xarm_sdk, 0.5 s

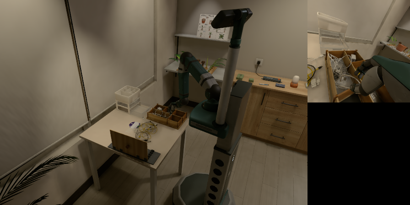R 475 -148 110, 27 21 -94, 68 -73 4, 26, tips 15 27 124, 24 67 125, 6 67 125. Base. Camera -329 1239 1151, 50 -70 -51, -82 -58 0
arm.set_servo_cartesian([475.1, -147.9, 109.6, 177.8, -20.1, 43.6])
arm.set_gripper_position(227)
arm.move_thumb(15.3, 26.5, 124.5)
arm.move_index(23.7, 67.1, 125.4)
arm.move_middle(6.3, 67.2, 124.7)
base.move(0.0, 0.0, 0.0)

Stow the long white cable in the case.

arm.set_servo_cartesian([475.0, -147.8, 109.7, 177.8, -20.1, 43.6])
arm.set_gripper_position(90)
arm.move_thumb(15.4, 34.9, 124.5)
arm.move_index(23.7, 58.5, 125.5)
arm.move_middle(6.3, 58.5, 125.7)
base.move(0.1, 0.0, 0.0)
